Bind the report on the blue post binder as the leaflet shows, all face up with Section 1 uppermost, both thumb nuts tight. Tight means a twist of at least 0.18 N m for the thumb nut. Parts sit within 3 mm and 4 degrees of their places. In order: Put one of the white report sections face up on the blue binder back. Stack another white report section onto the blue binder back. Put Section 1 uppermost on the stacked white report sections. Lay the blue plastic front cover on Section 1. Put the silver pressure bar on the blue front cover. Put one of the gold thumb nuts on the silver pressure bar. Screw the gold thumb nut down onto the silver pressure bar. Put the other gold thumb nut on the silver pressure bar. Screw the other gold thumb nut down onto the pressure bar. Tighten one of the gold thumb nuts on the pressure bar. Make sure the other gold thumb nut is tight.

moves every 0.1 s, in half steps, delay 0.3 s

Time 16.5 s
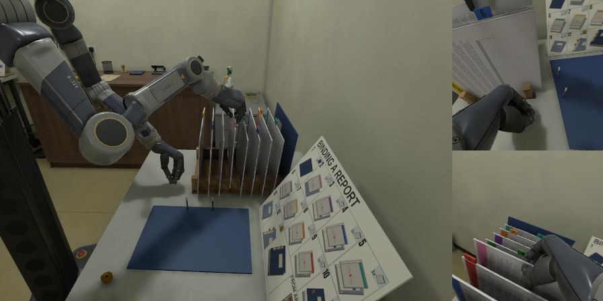C529 R504579459506590543599489509000t515542623i520556625m504554624r488553622l472553609e437562369 L454630432504592461406490466000t515459624i522449626m504451625r488449622l472447609e373577501

R502464412499494506500e488490448
R501478398501498503500e471504441
R501484394e464508444
R503488394e462508448
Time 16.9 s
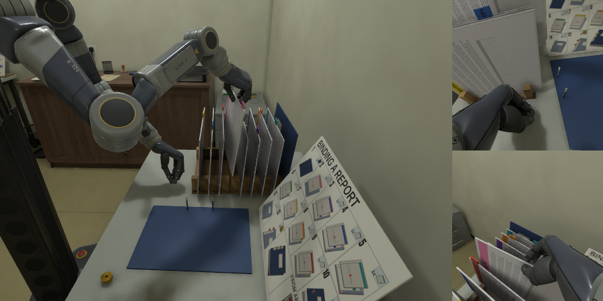C529 R506564448492591541598500521000t515542623i520556625m504554624r488552622l472553609e444551361 L454630432504592461407490466000t515459624i522449626m504451625r488449622l472447609e373578501

R501490398e462504452 Li500502499
R501488398e462502457
R502488396e465498460
R502488396e467496464
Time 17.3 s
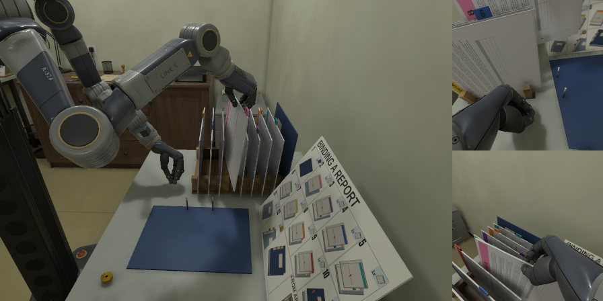C529 R507562427491591542598500521000t515542623i520556625m504554624r488552622l472553609e438552351 L454630432504592461406490466000t515459624i522449626m504451625r488449622l472447609e373578501

R502488396e471494466 Li499503499
R501488398t501520491i500486494e472492469
R499488402499502502500e475490470
R490488415501512507500
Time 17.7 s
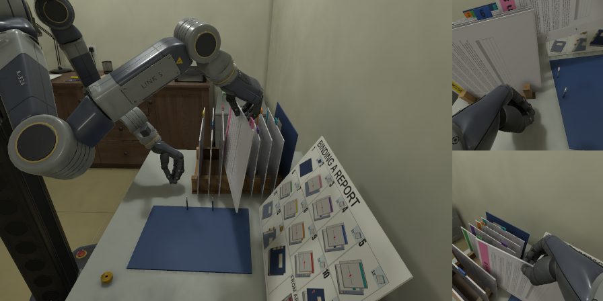C529 R507560403491591542598500522000t515542623i520556625m504554624r488552622l472553609e429553342 L454630432504592461406490466000t515458624i522449626m504451625r488449622l472447609e373577501

R482492433505522512500
R477494458506528515500
R474498477505532516500
R472498485507532517500
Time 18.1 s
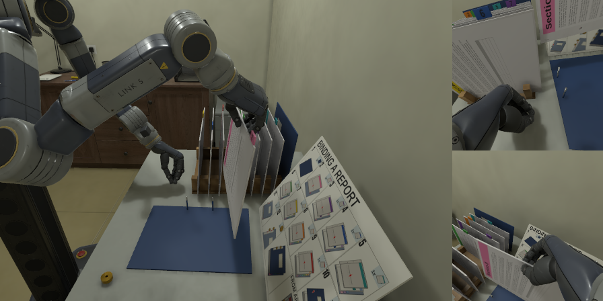C529 R506558383491590543599503515000t515542623i520555625m504554624r488552622l472553609e422551335 L454630432504592461406490466000t515458624i521449626m504451625r488449622l472447609e373578501

R472498485507532517500
R473498483507532517500
R473498483508532515500e485502494
R473500483508530515500
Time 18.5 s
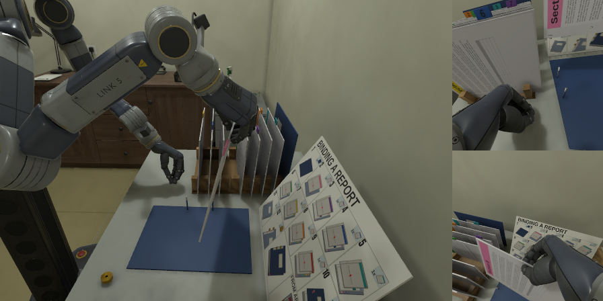C529 R501557377491586550599515492000t515542623i520555625m504554624r488552622l472553609e418553334 L454630432504592461406490466000t515458624i521449626m504451625r488449622l472447609e373578501

R473502483509530516500
R473504483509530516500
R473508483511530517500
R475510484514528517500
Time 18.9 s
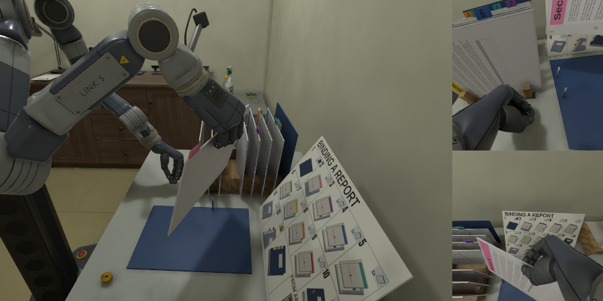C529 R496558373494582557591528470000t515542623i520555625m504554624r488552622l472553609e414555334 L454630432504592461406490466000t515458624i521449626m504451625r488449622l472447609e373578501

R475512484515528515500
R475514484516528516500
R475516487517528514500e476516510
R475518487519528515500
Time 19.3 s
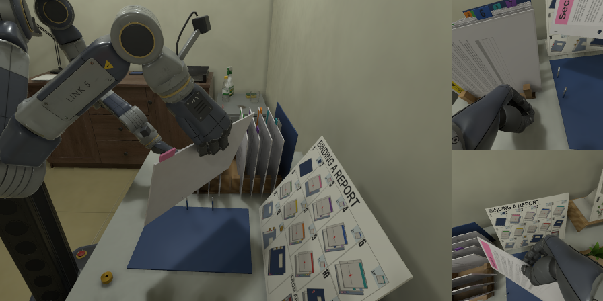C529 R491560369498575566578543453000t515541623i520555625m504554624r488552622l472553609e410558335 L454630432504592461406490466000t515458624i521449626m504451625r488449622l472447609e373578501

R475522487520526513500
R478526486521526511500
R479526489523524512500
R479528489525524513500
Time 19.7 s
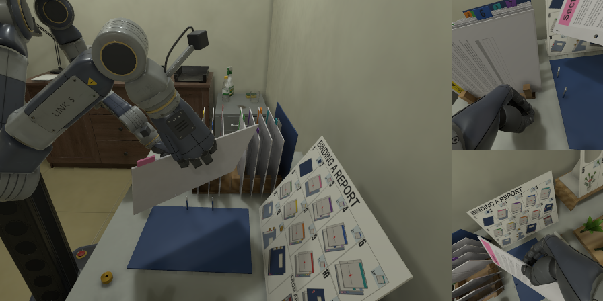C529 R486564366506565575560558445000t515541623i520555625m504554624r488552622l472553609e404562338 L454630432504592461406490466000t515458624i521449626m504451625r488449622l472447609e373577501

R479532489526524512500
R481536489526522512500m500496498r500499500
R482540490526522510500
R483544493526520510500
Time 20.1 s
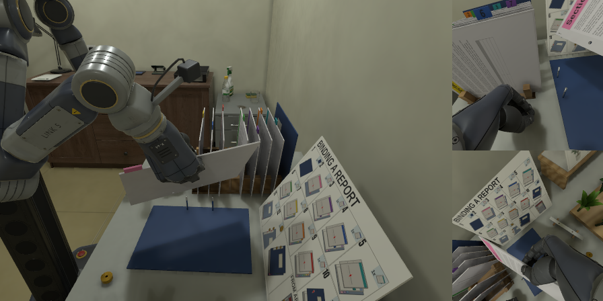C529 R482570364516552584544573447000t515541623i520555624m504554624r488552622l472553609e398568345 L454630432504592461407490466000t515458624i521449626m504451625r488449622l472447609e373577501

R485548494528520511500
R488552493529518509500 Lt500498499
R487556495530516507500e491518545
R489560496533514507500e499516547
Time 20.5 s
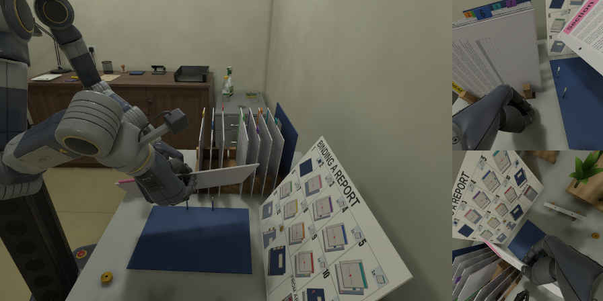C529 R479581361529533590528587459000t515540623i520554624m504554624r487553622l472553609e392575356 L454630432504592461406490466000t515458624i521449626m504451625r488449622l472447609e373577501

R491564500533514507500e501510539
R493566501531512506500
R495562502529510505500
R497548501523506504500
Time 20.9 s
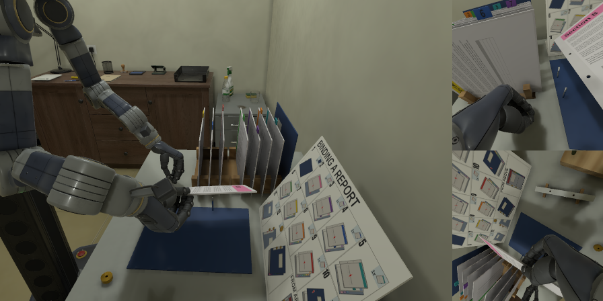C529 R478592360537514592520595477000t515540623i520554624m504554624r487553622l472553609e391577364 L454630432504592461406490466000t514459624i521449626m504451625r488449622l472447609e373578501

R497532501515504501500
R497514501508504502500t502522490m500496499r500497499
R496502503 Lt501497499
R496498503500500500500
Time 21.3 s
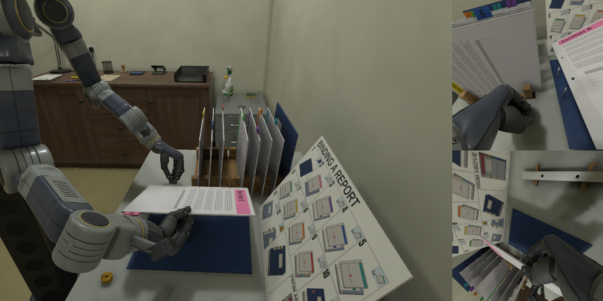C529 R477604360543497590516599495000t515540623i520554624m504554624r487553622l472553609e391578367 L454630432504592461406490466000t514459624i521449626m504451625r488449622l472447609e373577501

hold
R497500501
R496510503501500498500
R495522502502500496500
